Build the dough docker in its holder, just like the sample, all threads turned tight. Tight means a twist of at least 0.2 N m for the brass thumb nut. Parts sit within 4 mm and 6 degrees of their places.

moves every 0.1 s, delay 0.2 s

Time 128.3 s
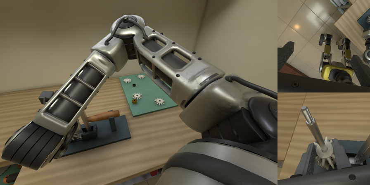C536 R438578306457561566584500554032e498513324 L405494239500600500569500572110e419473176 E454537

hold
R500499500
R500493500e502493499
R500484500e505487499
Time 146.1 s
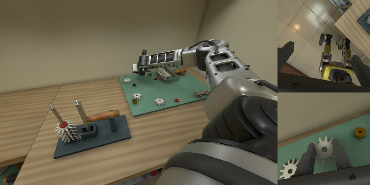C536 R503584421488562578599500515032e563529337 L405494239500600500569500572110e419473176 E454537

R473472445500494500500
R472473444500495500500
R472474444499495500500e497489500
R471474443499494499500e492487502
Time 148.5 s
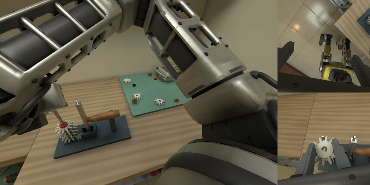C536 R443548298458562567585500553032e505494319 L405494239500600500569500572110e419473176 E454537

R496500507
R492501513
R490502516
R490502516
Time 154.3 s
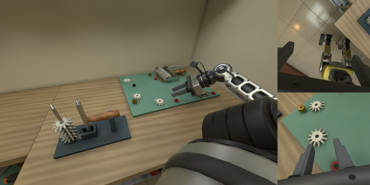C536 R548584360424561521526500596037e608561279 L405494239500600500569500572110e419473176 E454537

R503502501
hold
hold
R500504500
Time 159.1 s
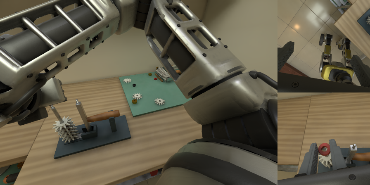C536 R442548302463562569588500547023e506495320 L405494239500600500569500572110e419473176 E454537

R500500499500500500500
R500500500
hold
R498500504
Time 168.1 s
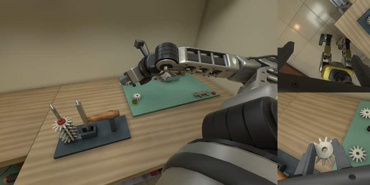C536 R485557348439562549562499579032e593536318 L405494239500600500569500572110e419473176 E454537

R449474471499509500500e422442522
R451477466499509500500e420445509
R454482460500508500500e420453498
R457489454500507501500e422463490
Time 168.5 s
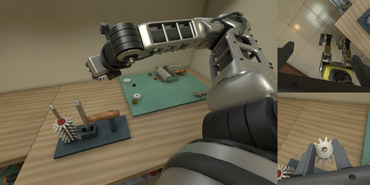C536 R464545337446562557572500569032e564512333 L405494239500600500569500572110e419473176 E454537

R464498448500507501500e423470481
R472505445500507500500
R482510447500506500500
R490514454500505500500
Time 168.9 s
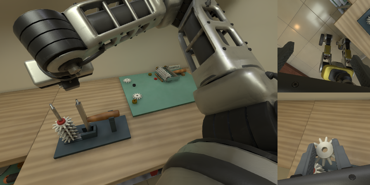C536 R447542316452561563580500561032e531495330 L405494239500600500569500572110e419473176 E454537

R496513468500504500500
R499509480
R500504491499501500500
R500502498
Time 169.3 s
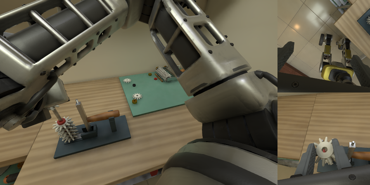C536 R443547299457561566584500555032e509492319 L405494239500600500569500572110e419473176 E454537

hold
hold
R496500506
R491500513
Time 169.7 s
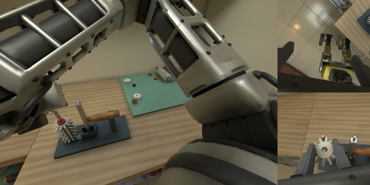C536 R443548298457562566584500554032e506492318 L405494239500600500569500572110e419473176 E454537

R489501517e505502504
R489502517
R492502512
R495503508
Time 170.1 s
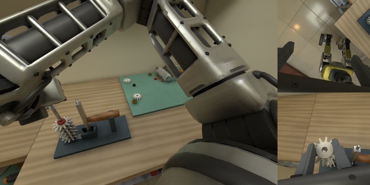C536 R440548303458562566584500554032e508493319 L405494239500600500569500572110e419473176 E454537

R497506504
R499510501
R500513499
R500515499
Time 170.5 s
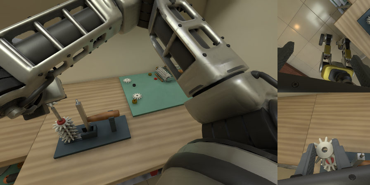C536 R438550306457562566584500554032e508494321 L405494239500600500569500572110e419473176 E454537

R500520500
R500525500
R500528500
R500528500e489512499
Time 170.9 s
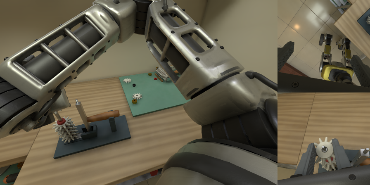C536 R438558306457562566584500554032e505498321 L405494239500600500569500572110e419473176 E454537

R500521500
R500512500
R500506500
R500502500
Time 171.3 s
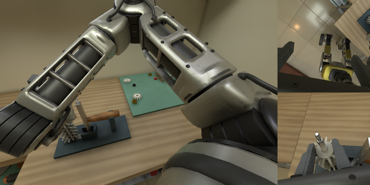C536 R438568306457562566584500554032e501503322 L405494239500600500569500572110e419473176 E454537

hold
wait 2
R500500500500501500510
R500500500500501500509
hold
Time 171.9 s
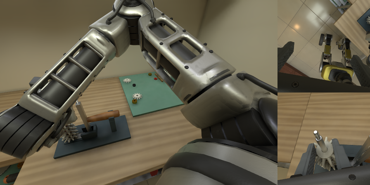C536 R438569306457562566584500554032e501503322 L405494239500600500569500572110e419473176 E454537

hold
R500499500
R500493500
R500485500
R500471500
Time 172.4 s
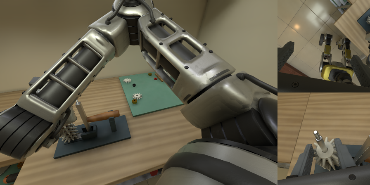C536 R438569306458562566584500554041e501503321 L405494239500600500569500572110e419473176 E454537

R501459502500500500496
R502450511501502500500e523476499
R505450522500505500500e527478501
R513464537500507500500e533489509
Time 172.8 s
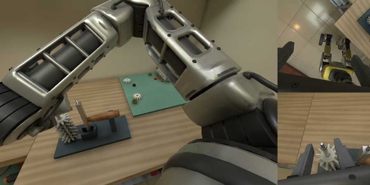C536 R438557306458562566584500554037e505498322 L405494239500600500569500572110e419473176 E454537

R522482550500508500500e539501516
R530498556500508500500e543509520
R535506555500508500500e546513520
R538512551500506500500e547517517
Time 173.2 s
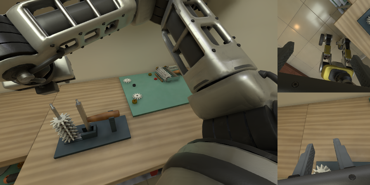C536 R443542321464562570589500546037e519493325 L405494239500600500569500572110e419473176 E454537

R539515550501507500500e546520514
R541517550501514500500e536519510
R543519549500521500500e525517507
R544520548500523500500e520515505
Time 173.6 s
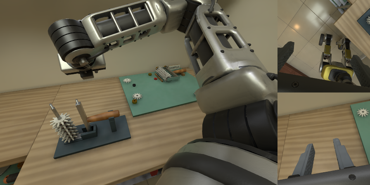C536 R458546344471562573593500536037e539500333 L405494239500600500569500572110e419473176 E454537

R544520547500523499500
R544521546500522500500
R544522545500521500500
R545523544500520500500e515513501
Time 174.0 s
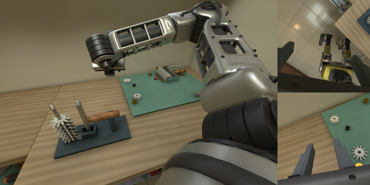C536 R477554365496562578600500506037e549507335 L405494239500600500569500572110e419473176 E454537

R544523543501519500500e512514501
R543523543501518500500e511522503
R544524543500518500500e508520503
R544524543500518500500
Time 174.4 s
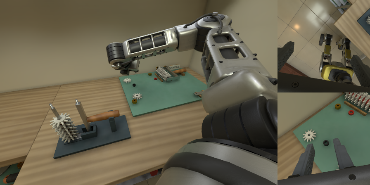C536 R496564384519562576597500476037e555514336 L405494239500600500569500572110e419473176 E454537

R543524541500517500500
R542524540500516500500
R540523539500515500500
R534520533501512500500
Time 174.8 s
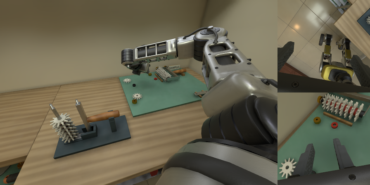C536 R514575402538562568587500451037e558521337 L405494239500600500569500572110e419473176 E454537

R526516526501510500500
R520513521500508500500
R515510517500506500500
R509506509
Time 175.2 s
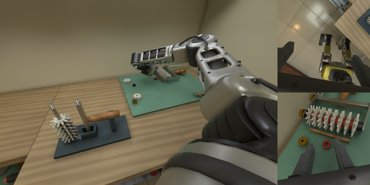C536 R530583416551562560576500435037e554526339 L405494239500600500569500572110e419473176 E454537

R502502503
hold
hold
hold
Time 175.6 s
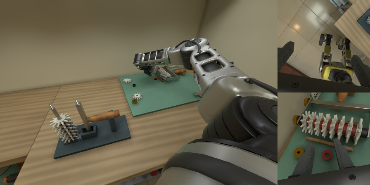C536 R534586421554562557572500431037e550529339 L405494239500600500569500572110e419473176 E454537

hold
R500504500
R500510500
R500516500
R500520500
R499518500
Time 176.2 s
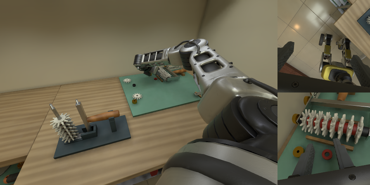C536 R534588421554562557573500431037e550529340 L405494239500600500569500572110e419473176 E454537

R499513500
R500507499
R500503500
R500501500
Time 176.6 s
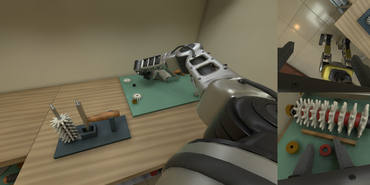C536 R534595421554562557573500431037e548533340 L405494239500600500569500572110e419473176 E454537

hold
R501500500500500500480
R501500500
hold
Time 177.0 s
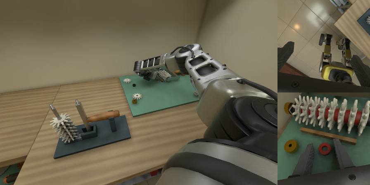C536 R534596421554562557573500431037e548533340 L405494239500600500569500572110e419473176 E454537

hold
hold
R500500500500500500493
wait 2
R499493499
R498486498
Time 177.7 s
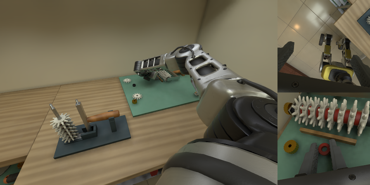C536 R534596421554562557573500431023e548533340 L405494239500600500569500572110e419473176 E454537

R493477491500498500500
R486472482500495500500
R477471471500491500500
R469474462500488500500
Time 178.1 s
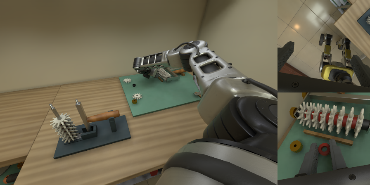C536 R532589418553562558574500433023e550530339 L405494239500600500569500572110e419473176 E454537

R464475456500486500500
R463475453500485500500
R463475453499484500500
R462476453499484500500e501489498
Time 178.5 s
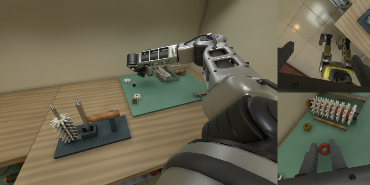C536 R519578402541561568585501448023e559525337 L405494239500600500569500572110e419473176 E454537

R461476452500484499500e497486499
R461477452500483499500
R460477452499482500500
R460478451499481500500
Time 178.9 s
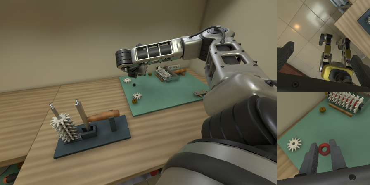C536 R503567381524561575595500470023e561520336 L405494239500600500569500572110e419473176 E454537

R459479450500480500500e481484501
R459479450500479500500e478481500
R458480450499478500500e476481499
R459481449499478500500e474482498
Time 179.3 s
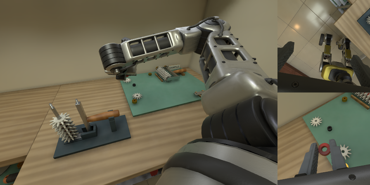C536 R486557361502561579600500497023e555515337 L405494239500600500569500572110e419473177 E454537

R459483448500481500500e465480496
R459484448500485500500
R460486448499489499500
R461488448499492500500e448472480
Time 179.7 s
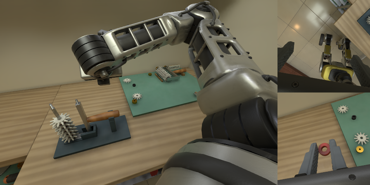C536 R469550339479561576597500526023e543507336 L405494239500600500569500572110e419473176 E454537

R461492447500493500500e447467471
R462496448500493500500e450469466
R465502453500493500500e456483470
R471507461499493500500e463495477
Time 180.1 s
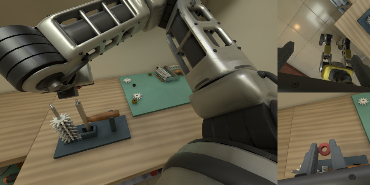C536 R453545316471561573593499537023e521496328 L405494239500600500569500572110e419473176 E454537

R480510473499494500500
R488508484500496501500
R495505493
hold
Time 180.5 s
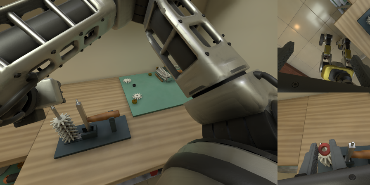C536 R442548302464562570589500545023e505492317 L405494239500600500569500572110e419473176 E454537

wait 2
R500500500
R498500502
R496500506
R495501510
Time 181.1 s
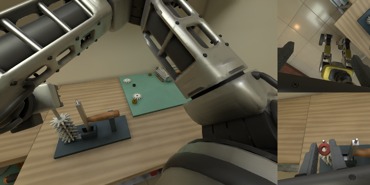C536 R441549301463561570589500546023e503492316 L405494239500600500569500572110e419473176 E454537

R494502512
R494503510
R496503507
R498505504
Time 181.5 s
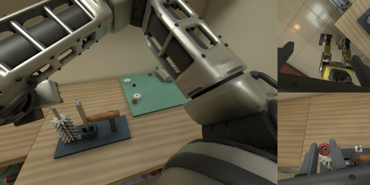C536 R439549305464561570589500546023e504493318 L405494239500600500569500572110e419473176 E454537

R499508501
R500512500
R500514500
R500517500
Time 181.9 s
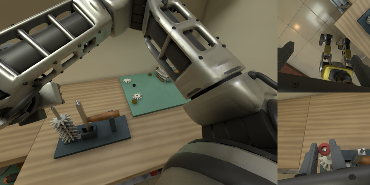C536 R438552306463561570589500546023e504495319 L405494239500600500569500572110e419473176 E454537

R500520500
R500522500500499500504
R500524500e493509500
R500520500
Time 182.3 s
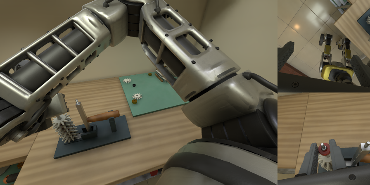C536 R438560306463561570589500546023e501498319 L405494239500600500569500572110e419473176 E454537

R500514500
R500507500
hold
hold
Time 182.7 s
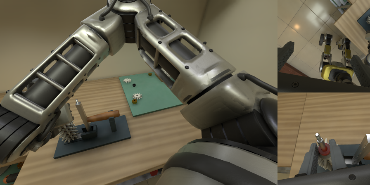C536 R438567306463561570588500547023e499502319 L405494239500600500569500572110e419473176 E454537

hold
R500500500500500500510
hold
hold
hold
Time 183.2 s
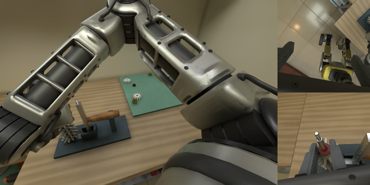C536 R438567306463561570588500547033e498502319 L405494239500600500569500572110e419473176 E454537

R500496500
R500489500
R500476500
R500460500
R504455510500499500521
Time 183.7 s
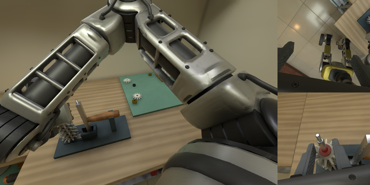C536 R438565306463561570588500547033e499501319 L405494239500600500569500572110e419473176 E454537

R511462527500496500500
R518479544500494500500e555497525
R522498555500494500500e560509528
R524513559500494500500e561520527
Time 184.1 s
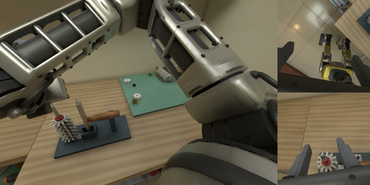C536 R440549311461561569587500549054e510495322 L405494239500600500569500572110e419473177 E454537

R524520560500494500500e561527523
R524521559500491500500e562531516
R523521558500487500500e565534509
R523522557500485500500e562534502
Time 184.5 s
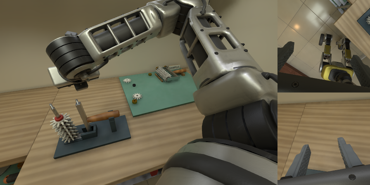C536 R449552335455562565582500557054e536502333 L405494239500600500569500572110e419473176 E454537

R523524557500484500500e553530496
R522524556500484500500e543530494
R523524556500485500500e532527494
R522523553500487500500e519521496
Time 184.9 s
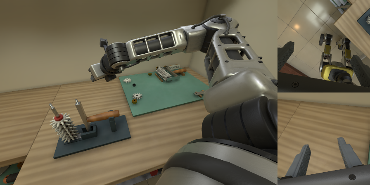C536 R459561360443562554569500573054e561515335 L405494239500600500569500572110e419473176 E454537

R519519546501489500500e509514498
R517517541501490500500
R516517540501491500500
R516517541501491500500e493517505
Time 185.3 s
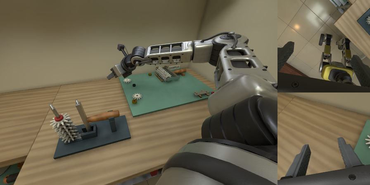C536 R468571382434562542554501584054e571524333 L405494239500600500569500572110e419473176 E454537

R516518540501491500500e489524506 Le500499500
R516518538500491500500e484525506 Le500500499
R515517537500491500500
R513514531501493500500
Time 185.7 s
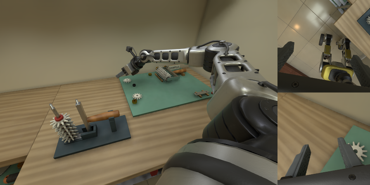C536 R475579400429562533542500591054e568531335 L405494239500600500569500572110e419473176 E454537

R510510523501495500500
R506506513
hold
R500500501501500500500
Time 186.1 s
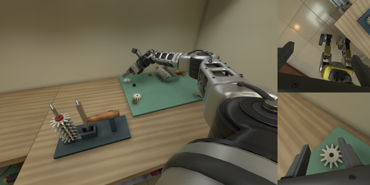C536 R480585413426562525532500595054e558539338 L405494239500600500569500572110e419473176 E454537

hold
hold
R500505500
R500510500
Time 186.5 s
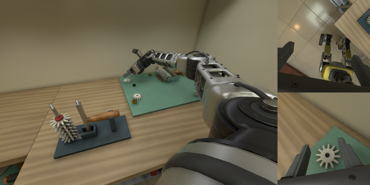C536 R481585414425562525532500595054e557539338 L405494239500600500569500572110e419473176 E454537

R500516500
R500520500
R500518500
R500513500
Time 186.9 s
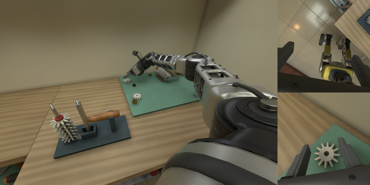C536 R481589414425562525532500595054e556541338 L405494239500600500569500572110e419473176 E454537

R500507500
R500504500
hold
R500500500
